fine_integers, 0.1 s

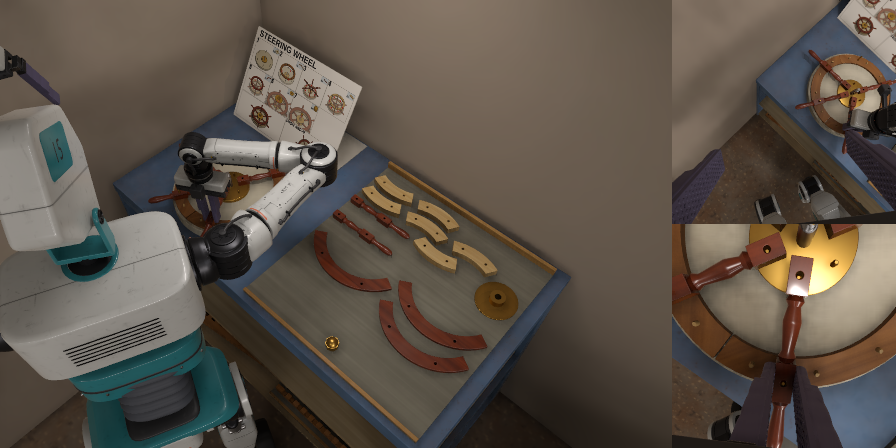R 373 -250 74, 0 0 -100, -58 -81 0, 19. L 417 52 529, 27 -25 -93, -23 -95 19, 128. Base. Camera -639 -185 1311, 55 -24 -80, -39 -92 0
37314,-25003,7363,29915,-9583,-16,1915,41704,5154,52928,28700,-2987,4406,12800,0,0,0

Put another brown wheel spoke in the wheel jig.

37397,-25037,6863,29907,-9583,118,15,41699,5154,52929,28700,-2988,4406,12800,2,2,4
